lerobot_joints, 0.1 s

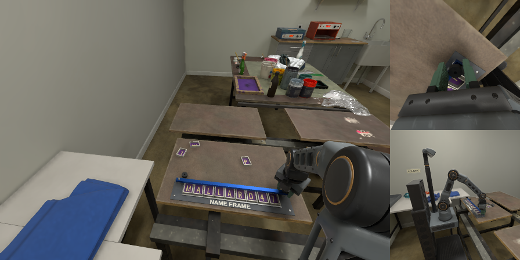R joints 15 15 119 -7 37 -145, 452 -121 45, 12 -11 -99, -70 -72 0, 33. Torso joints 386. Base. Head 9 37. Camera 25 180 628, 78 12 -61, 15 -99 0
{"j1.pos": 15.1, "j2.pos": 15.4, "j3.pos": 119.4, "j4.pos": -7.2, "j5.pos": 37.1, "j6.pos": -145.5, "grip.pos": 35, "t1.pos": 386.2, "forward.pos": 0.0, "left.pos": 0.0, "turn_left.pos": 0.0, "pan.pos": 8.6, "tilt.pos": 37.5}

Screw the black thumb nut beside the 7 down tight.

{"j1.pos": 15.9, "j2.pos": 16.6, "j3.pos": 117.3, "j4.pos": -4.0, "j5.pos": 40.8, "j6.pos": -154.0, "grip.pos": 35, "t1.pos": 386.2, "forward.pos": 0.0, "left.pos": 0.0, "turn_left.pos": 0.0, "pan.pos": 8.5, "tilt.pos": 37.6}
